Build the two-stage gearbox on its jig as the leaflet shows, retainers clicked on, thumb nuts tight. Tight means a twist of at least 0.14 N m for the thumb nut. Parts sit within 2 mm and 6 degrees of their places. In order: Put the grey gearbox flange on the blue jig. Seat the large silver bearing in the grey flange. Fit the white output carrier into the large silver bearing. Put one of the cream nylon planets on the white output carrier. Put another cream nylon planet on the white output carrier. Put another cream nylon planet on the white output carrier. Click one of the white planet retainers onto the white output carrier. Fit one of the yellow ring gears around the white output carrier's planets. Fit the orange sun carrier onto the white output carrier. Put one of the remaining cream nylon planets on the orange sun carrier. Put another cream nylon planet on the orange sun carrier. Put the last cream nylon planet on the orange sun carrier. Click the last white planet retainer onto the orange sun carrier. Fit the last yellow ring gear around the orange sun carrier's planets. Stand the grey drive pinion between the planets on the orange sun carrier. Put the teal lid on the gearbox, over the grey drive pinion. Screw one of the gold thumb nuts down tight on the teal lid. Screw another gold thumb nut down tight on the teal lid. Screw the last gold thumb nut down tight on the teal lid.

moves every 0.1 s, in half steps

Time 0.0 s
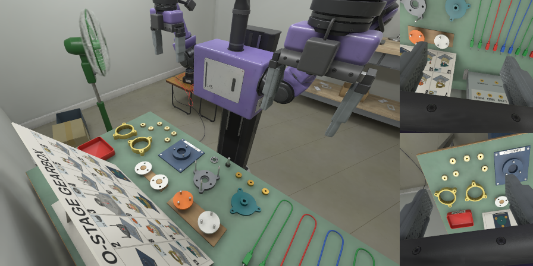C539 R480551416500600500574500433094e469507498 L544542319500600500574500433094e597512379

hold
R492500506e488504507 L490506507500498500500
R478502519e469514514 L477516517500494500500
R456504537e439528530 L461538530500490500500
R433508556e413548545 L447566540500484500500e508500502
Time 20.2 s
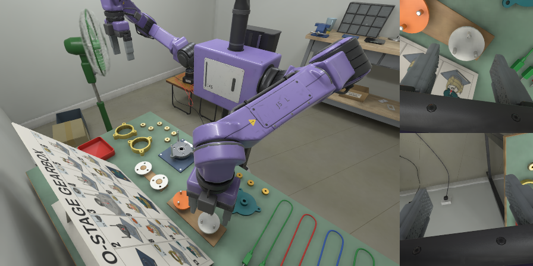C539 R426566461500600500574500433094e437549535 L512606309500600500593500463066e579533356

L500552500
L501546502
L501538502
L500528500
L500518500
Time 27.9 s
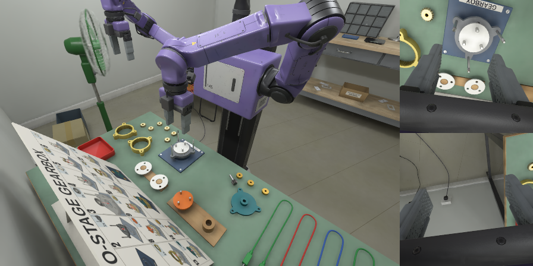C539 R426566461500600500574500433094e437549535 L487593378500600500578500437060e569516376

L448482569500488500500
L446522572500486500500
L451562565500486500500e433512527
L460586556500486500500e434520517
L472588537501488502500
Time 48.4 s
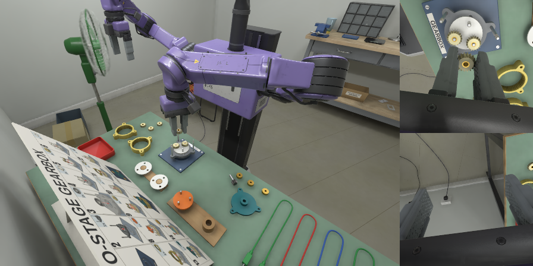C539 R426566461500600500574500433094e437549535 L490598374500600500408500461023e571540353

L520512457
hold
L502504492500504500500
hold
L500500500
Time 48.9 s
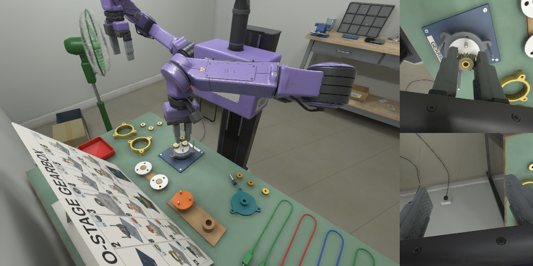C539 R426566461500600500574500433094e437549535 L493600369500600500405500468023e574543351

hold
L500502500
L500520500
L500540500
L500554500
L500554500
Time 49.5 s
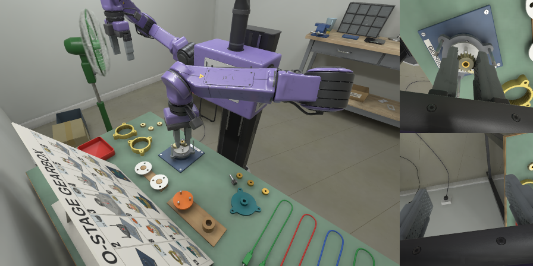C539 R426566461500600500574500433094e437549535 L492606369500600500405500468023e574544350

L500544500
L501534502
L500528500e498522492
L500526500e499518494
L500520500e500512496
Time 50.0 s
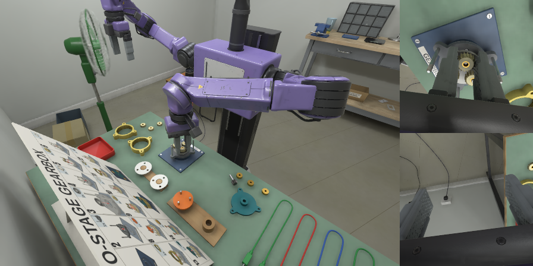C539 R426566461500600500574500433094e437549535 L492613369500600500405500468023e573548349

L500512500e499506498
hold
hold
hold
L500500500500500500514
L500500500500500500507
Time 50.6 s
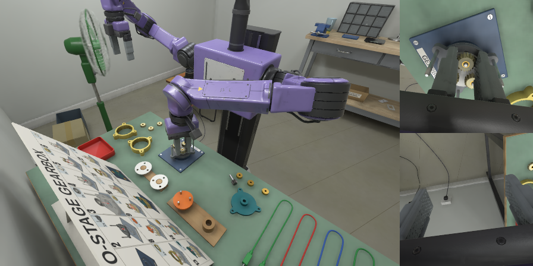C539 R426566461500600500574500433094e437549535 L492614369500600500405500468037e573549349

hold
hold
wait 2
L500480500
L500460500
L500438500
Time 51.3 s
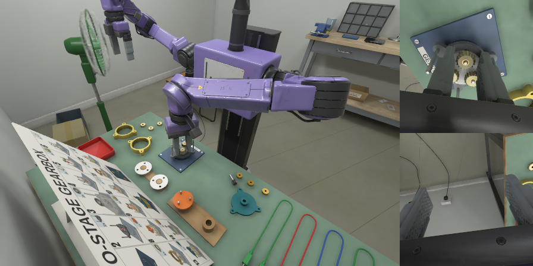C539 R426566461500600500574500433094e437549535 L492611369500600500405500468030e573548349

L498428496
L490434481
L477450460e486490508
L456470431e468508504
L441490407e451522501
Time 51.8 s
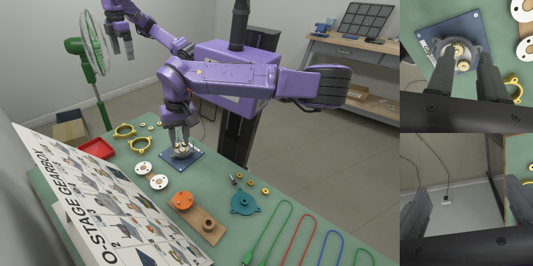C539 R426566461500600500574500433094e437549535 L489600364500600500405500468030e572544351

L432508394e440530503
L433524393498502501500e436536503
L445532409
L458534430
L475524457
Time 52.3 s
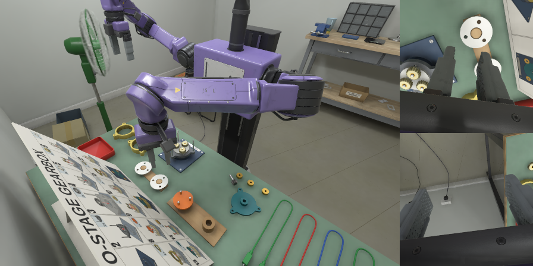C539 R426566461500600500574500433094e437549535 L477603345500600501405501469030e561550352

hold
hold
L499502498
hold
hold
L500500500500500500536
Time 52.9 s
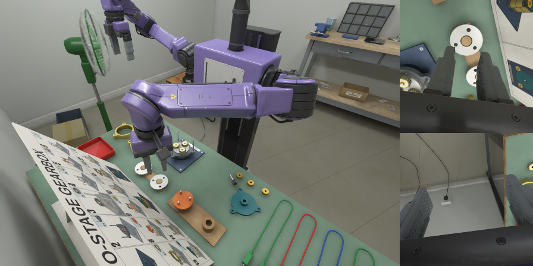C539 R426566461500600500574500433094e437549535 L476605342500600500405500469030e559551352

L500500500
hold
hold
L500512500
L500534500
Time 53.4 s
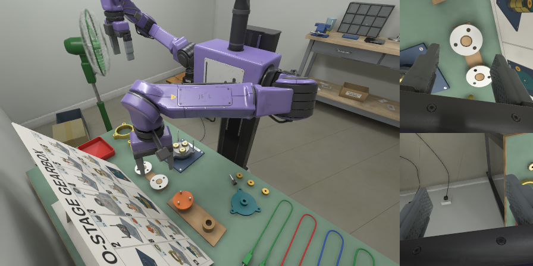C539 R426566461500600500574500433094e437549535 L476605342500600500405500469066e559551352

L500552500
L499558498
L499554498e500530491
L500550500
L500542500
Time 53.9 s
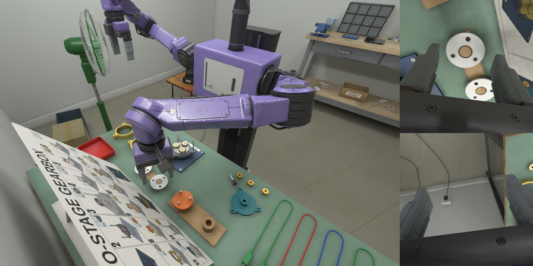C539 R426566461500600500574500433094e437549535 L475616342500600500405500469066e559556351

L501534502
L500522500
hold
L500504500
hold
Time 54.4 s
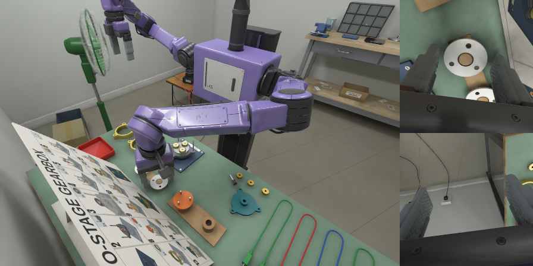C539 R426566461500600500574500433094e437549535 L475620342500600500405500469066e559558350

hold
L500500500500500500460
L500500500500500500460
L500500500500500500460
L500500500500500500490
L500500500500500500490
L500500500500500500490
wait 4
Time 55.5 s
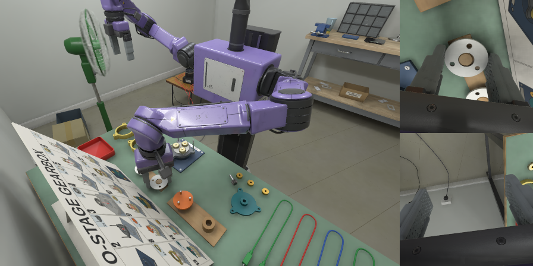C539 R426566461500600500574500433094e437549535 L475620342500600500405500469053e559558350

L500482500
L502462504
L507436512
L515418528
L526410552e528452505
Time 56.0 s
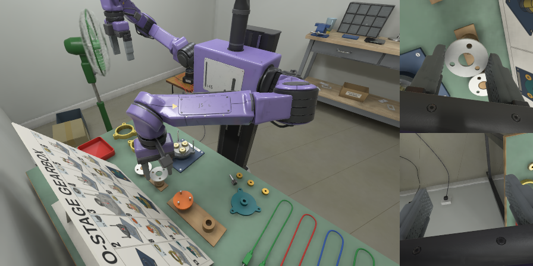C539 R426566461500600500574500433094e437549535 L476612344500600500405500469053e560554351

L535416574
L546430594
L551448604
L554468609e541464505
L552486606
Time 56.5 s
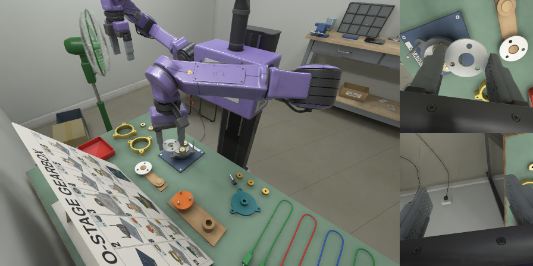C539 R426566461500600500574500433094e437549535 L484599361499600499405499469053e568544352

L544504590
L533514566502502499500
L520514541
L511510521
L505504509
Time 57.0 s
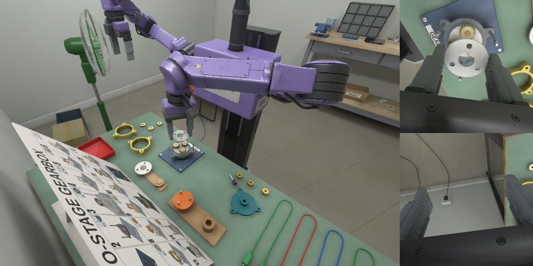C539 R426566461500600500574500433094e437549535 L491600374500600500405500470053e572542352

hold
hold
hold
L500520500
L500540500
L500554500499500498500
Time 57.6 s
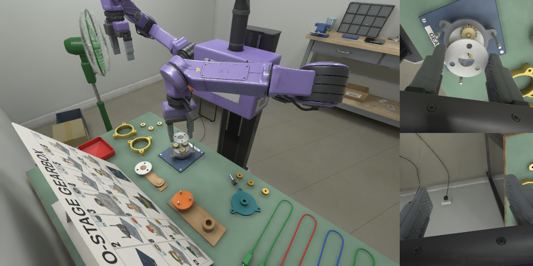C539 R426566461500600500574500433094e437549535 L491604374500600500405500470053e572543352

L500554500e492526489
L500544500
L500532500
L500522500
L501514502
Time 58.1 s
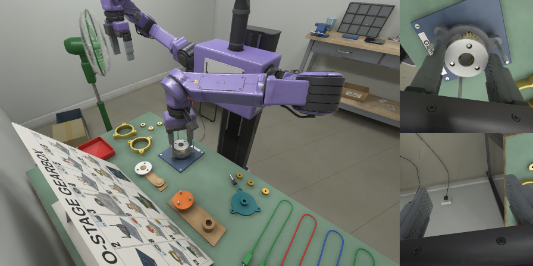C539 R426566461500600500574500433094e437549535 L490611374500600500405500470053e570546350

L500510500
L500508500
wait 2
L500502500
L500498500
L500494500
L500492500500498500500
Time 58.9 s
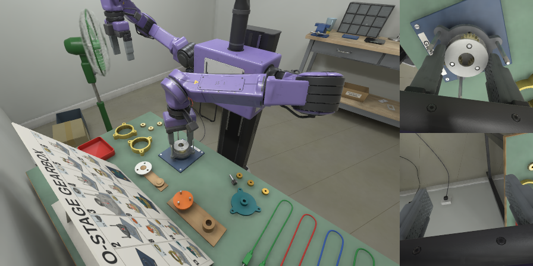C539 R426566461500600500574500433094e437549535 L490612374500600500405500470053e570546350

hold
L503494501
hold
hold
L500498500
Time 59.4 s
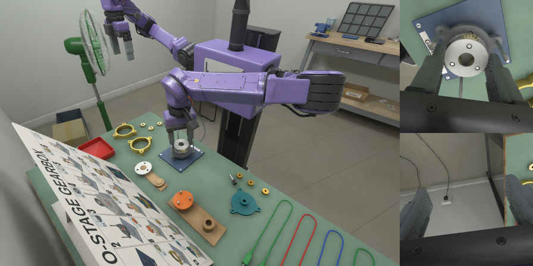C539 R426566461500600500574500433094e437549535 L491611374500600500405500469053e570546350

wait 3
L500502500
L500506500501500502500
hold
L499506498
L500504500
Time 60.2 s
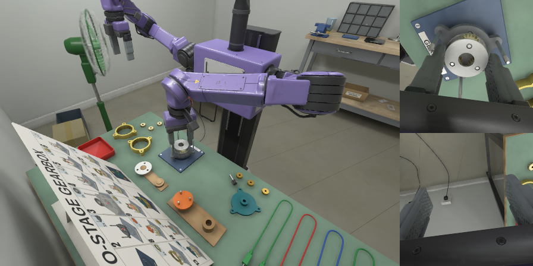C539 R426566461500600500574500433094e437549535 L491611374500600500405500469053e571546350

hold
hold
L500500500
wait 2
L500500500500500500515
L500500500500500500506
